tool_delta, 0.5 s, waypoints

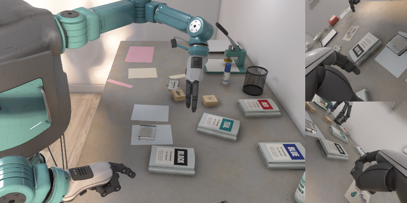R -93 496 388, 30 94 16, 83 -34 45, 0, tips 33 78 95, 29 110 121, 5 40 64. L 124 468 751, 0 100 1, 13 -1 99, 79, tips 15 -1 126, 22 -83 126, 4 -106 126. Camera 575, 0 54 84, 100 0 0

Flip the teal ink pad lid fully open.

R500500500t500500500i500499500m500500500 L365477551503499529517t500511497i499479498m500501499
